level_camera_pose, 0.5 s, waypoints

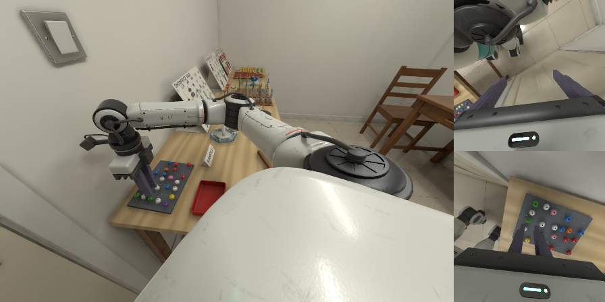R -251 418 315, 1 100 -1, -1 1 100, 24. L -251 196 -269, 0 100 0, -50 0 -87, 128. Base. Head -60 39. Camera 487, 0 63 77, 100 0 0
R437605329501600499499501600024 L437549183500600500450500413128 B500500500 E500500

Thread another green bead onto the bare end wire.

R435610328500600499498501600024
